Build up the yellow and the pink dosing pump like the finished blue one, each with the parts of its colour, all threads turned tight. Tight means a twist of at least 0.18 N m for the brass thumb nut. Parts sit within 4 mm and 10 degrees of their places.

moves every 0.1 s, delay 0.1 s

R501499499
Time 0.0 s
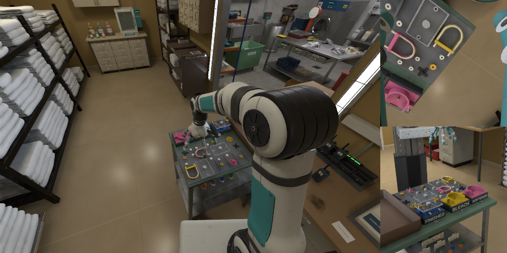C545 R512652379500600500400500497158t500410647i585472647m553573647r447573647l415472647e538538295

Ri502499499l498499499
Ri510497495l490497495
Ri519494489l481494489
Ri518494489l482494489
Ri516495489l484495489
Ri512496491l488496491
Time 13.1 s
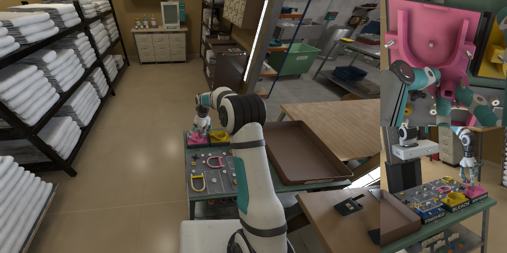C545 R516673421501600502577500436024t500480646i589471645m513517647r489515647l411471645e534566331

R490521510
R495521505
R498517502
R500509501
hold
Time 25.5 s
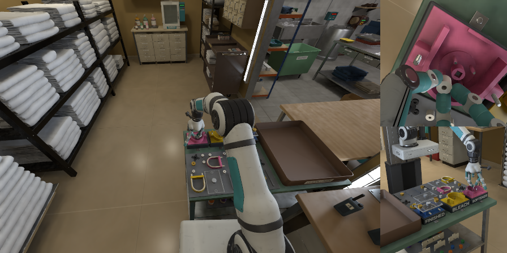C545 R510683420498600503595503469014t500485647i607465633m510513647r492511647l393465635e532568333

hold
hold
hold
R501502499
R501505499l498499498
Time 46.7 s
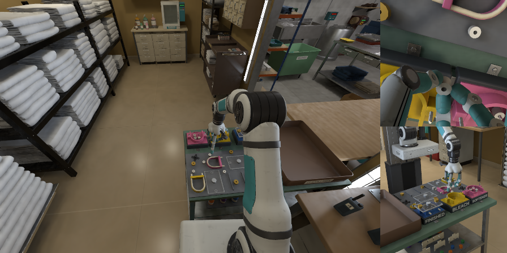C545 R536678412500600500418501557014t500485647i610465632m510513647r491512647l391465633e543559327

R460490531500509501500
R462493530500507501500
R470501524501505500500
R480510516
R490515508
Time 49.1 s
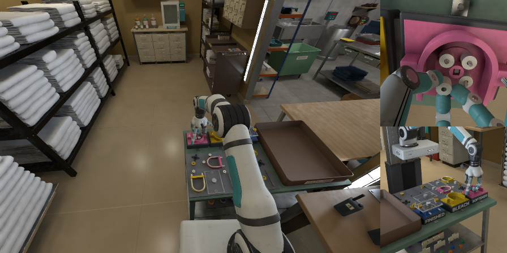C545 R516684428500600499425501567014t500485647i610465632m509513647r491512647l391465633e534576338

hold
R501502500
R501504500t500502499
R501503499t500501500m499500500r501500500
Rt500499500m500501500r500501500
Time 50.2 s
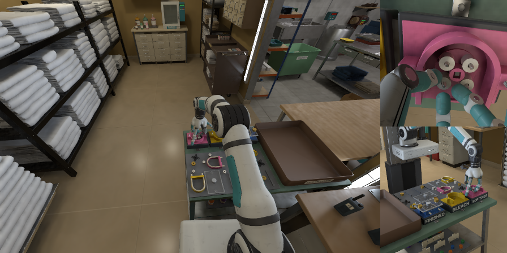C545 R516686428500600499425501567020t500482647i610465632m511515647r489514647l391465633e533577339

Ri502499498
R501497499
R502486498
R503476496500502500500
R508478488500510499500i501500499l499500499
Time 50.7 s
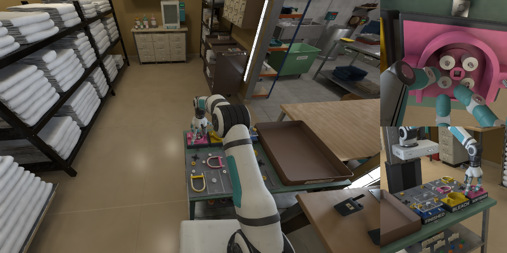C545 R516684427500600499425501567024t500480647i612464630m512517647r488516647l389464630e534576338

R514488478500520499500r500500499
R518496473500529499500
R520501472500535499500
R519504473500538498500
R517504475499538498500m500500499
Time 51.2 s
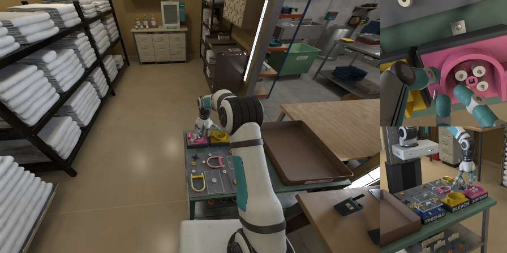C545 R523678417502600499460502592024t500480647i613464629m512517647r488516646l388464629e537564330

R515503476499538499500
R515503477499538499500
R516503477498538498500
R516503478498538499500
R515503478499538499500
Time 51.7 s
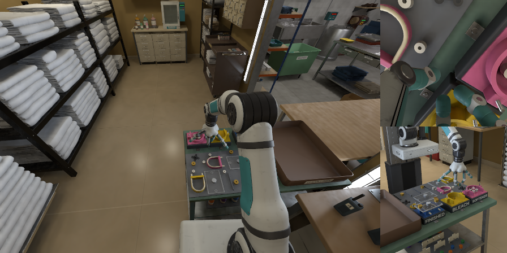C545 R533681403503600495539504592024t500480647i613464629m512516646r488516646l388464629e541557324

R516503476498538499500
R517503475498538499500
R518504474498538500500
R520505471498538500500
R520506469498534500500
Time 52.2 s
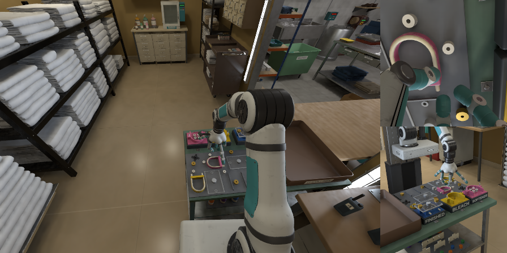C545 R542684389498600491591505541024t500480647i613464629m512517646r488516646l388464629e547551319

R516509474499522500500
R512511483500510500500
R506507492
hold
hold
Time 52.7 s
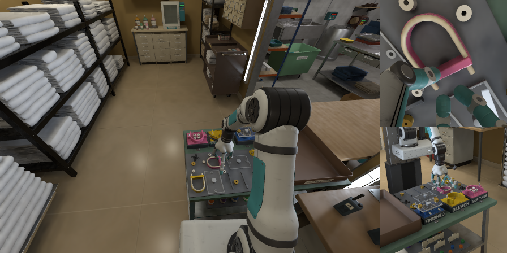C545 R548688380495599491599506513024t500480647i613464629m512517646r488516646l388464629e549550317

R501511498
R501522498500499499500t500503499m500499500r501499500
R501522499t500506499m498497500r503497500
R501515500
R501507499t500504500m497497500r503496500
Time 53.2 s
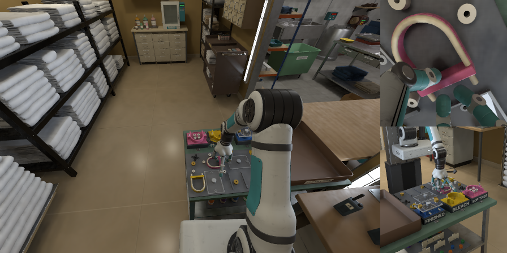C545 R548696379496599490599505514019t500484646i613464629m511515646r490514646l388464629e549554322

Rt500504500m497497500r503496500
Rt500504500m497496500r503496500
Rt500501500m500499500r500499500
Rt500503498i499500501m499497498r502497498l501500501
Rt500507495i495501505m497495496r503495496l504501504
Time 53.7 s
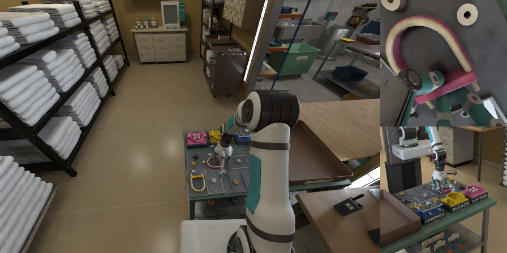C545 R548697380496599491599505514012t500487647i613464629m509513647r492512647l388464629e549555323

Rt500509494i494502505m496494495r504493495l506502505
Rt500508495i494502505m497495497l506502505
R501498499t500508496i493502505l506502505
R501491499i496501503l506502505
R500482500l506502504
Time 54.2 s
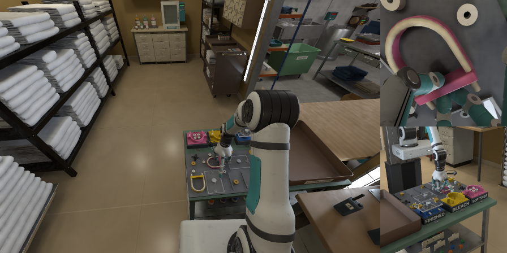C545 R548697379496599490599505514010t500488646i600467640m508512646r493511646l395466636e549554322

R499474501500499500500i501500500l506502504
R497470504500497501500l507502504
R491471514500490501500l507502504
R484476525500481500500i499500500m498495498l507502504
R478484533499473500500
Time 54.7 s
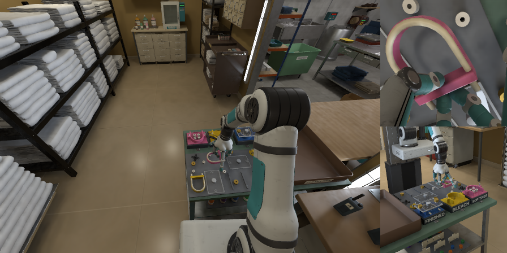C545 R545683385497599490596505526010t500488646i600468640m508512646r493511646l405469642e547550318

R475489538499467500500t500509495i497501502l504501502
R475491539500463500500i495501503r502493497
R475491537500462501500
R475491536500462501500
R476491537500462501500
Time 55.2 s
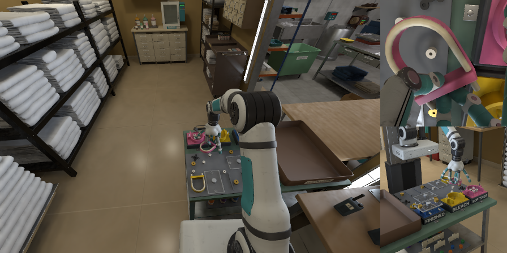C545 R531677405504599489560506580010t500488646i594469643m508512646r492511646l410470645e539561328

R476491538500462500500
R475491539501463500500
R474494539501468501500
R476497536500474501500
R482505528500483500500
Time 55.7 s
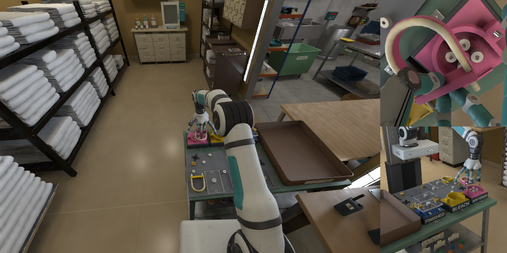C545 R517673427509599493496507600010t500488646i594469643m508512646r492511646l410470645e531578339

R489512518501492500500
R495515510
R498514504
R499509500
R500502499i499501500m499494497l501501500
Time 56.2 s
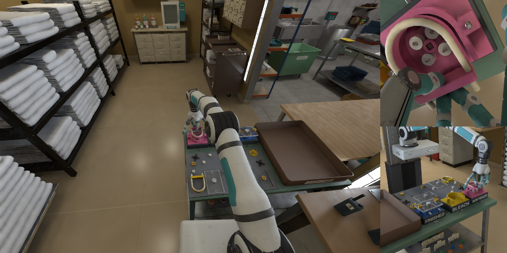C545 R512680435510599495485507599010t500488646i594469643m508512646r492511646l410470645e529589343

hold
hold
R501500499i497501501r502492496
R501501500
R501501500
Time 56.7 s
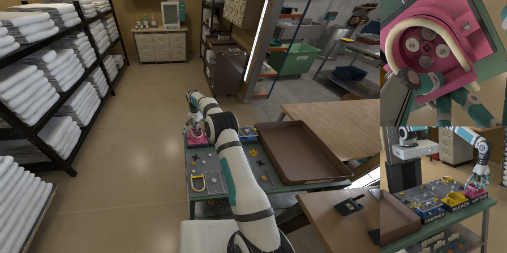C545 R511681435510599495485507599010t500488646i592470644m508512646r492511646l411471645e529589343

R502501499
R503501499
R503501499
R501501498
hold
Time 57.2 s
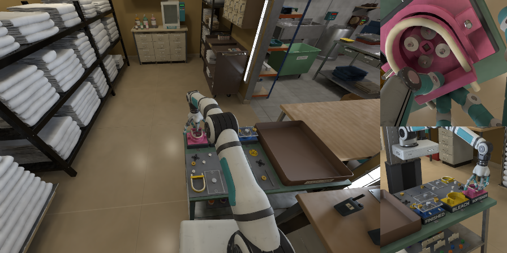C545 R512682435510599495485507599010t500488646i590471645m508512646r492511646l411471645e529590343

hold
R501499499
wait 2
R501505498
R501511498
R501513498
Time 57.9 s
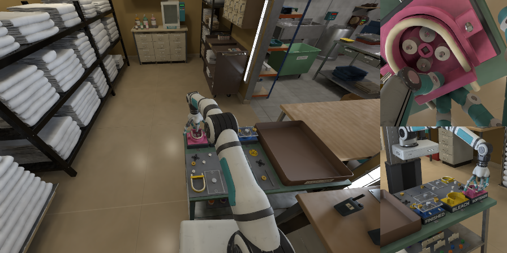C545 R512685435510599495485507599010t500488646i590471645m508512646r492511646l411471645e529591344

R501510499m499495498r501492496
hold
R501500499
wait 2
Rt500507496m500496498r501494497
Rt500502499m500499500r500498499
Rt500499500m500501500r500501500
hold
Rt500499500m501501500r499501500
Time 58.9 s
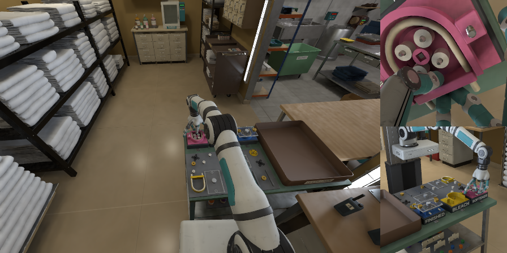C545 R512688435510599495485507599013t500486647i590471645m508513646r492512646l411471645e528592344

hold
Rt500497500i502500499m503502500r497502500l498499499
Rr498502500
Rt500497500i505498497l495498497
Ri513495492l488496493
R501496499t500498500i515495490r499502501l487496492
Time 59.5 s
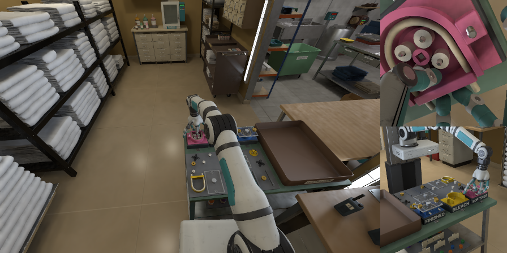C545 R512688435510599495485507599019t500482647i595469641m511515646r490514646l405469642e528592344

R501484499m500501501r499502500l485495490
R502472498i508498495l489496492
R506468495500501500500i505498497
R512472492500502501500i505498496l496499497
R523481487500505501500l497499498
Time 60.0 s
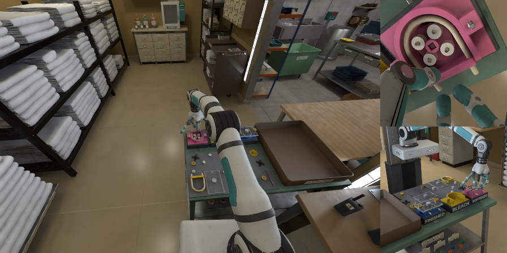C545 R514676433509599495486506599022t500481647i610464631m511516647r489516646l389464631e530583341

R535490481500508501500i502499498
R542497476501510501500i502499498
R545502474501511501500l499500499
R546504474500513501500
R546504474500515501500l498499498
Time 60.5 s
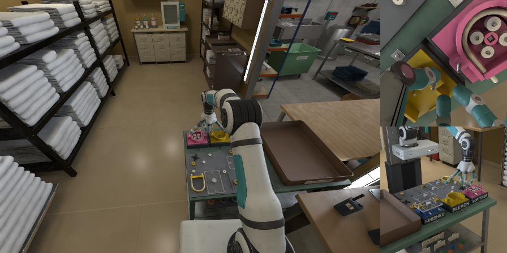C545 R536675421506600495506505600022t500481647i612463629m511516647r489516646l389464631e541567334

R546504474501516501500
R546504474501516501500
R546504474501517501500l499500499
R546504474501517501500
R545504474502517501500
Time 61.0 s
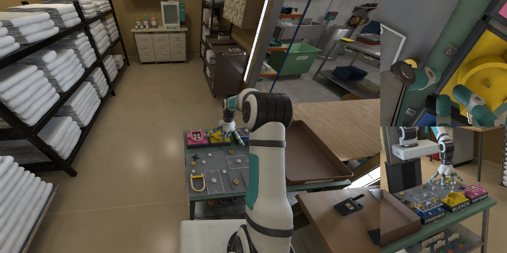C545 R561678407502600495537504593022t500481647i613463629m511516647r489516646l388464630e553558326

R545504474502517500500
R546504474501516500500l498499498
R546504474501516500500
R545505474501515500500
R545504474501514500500
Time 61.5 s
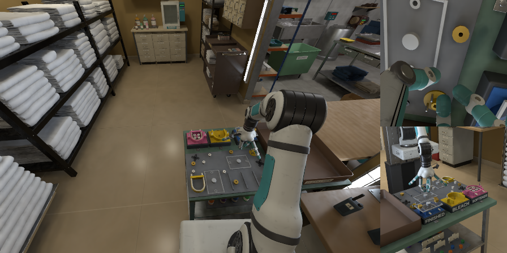C545 R587681394500600498564501577022t500481647i613463629m511516647r489516646l387463629e564554319

R545504474501512500500
R544505475501511500500
R539507477501509500500
R533510481501506499500
R521514487500503499500
